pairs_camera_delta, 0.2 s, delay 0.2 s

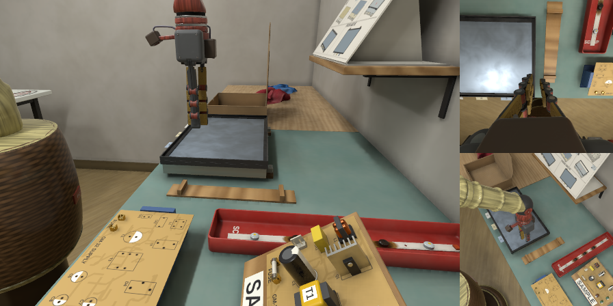R -74 -78 618, 1 93 37, -6 37 -93, 16. Base. Camera 300, 0 -93 -37

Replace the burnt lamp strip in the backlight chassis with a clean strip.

position x=-82 y=-37 z=-19 rotation rx=-0.2 ry=-9.0 rz=-3.2 | base forward=+0 left=+0 turn_left=+0.0
